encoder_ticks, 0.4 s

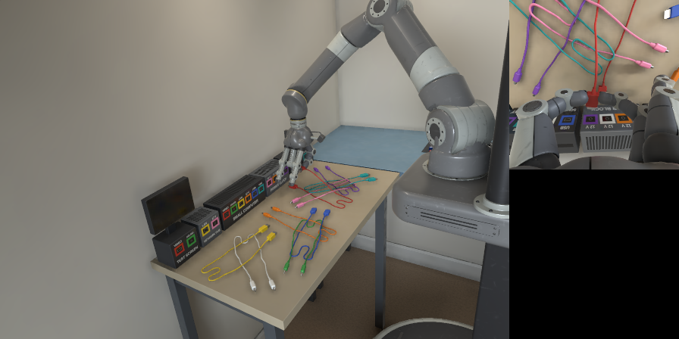R joints 39 43 35 101 -46 54 -91, 603 -113 72, 0 1 -100, 2 100 1, 14, tips 0 -22 156, 30 108 170, 0 16 159, -30 108 170. Torso joints 746. Base. Camera -143 940 653, 63 -67 -40, -76 -64 -13
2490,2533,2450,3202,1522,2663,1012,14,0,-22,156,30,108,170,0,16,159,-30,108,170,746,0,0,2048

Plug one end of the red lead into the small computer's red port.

2484,2455,2507,3205,1534,2752,986,0,0,-4,146,30,109,170,0,-14,139,-30,109,170,746,0,0,2048
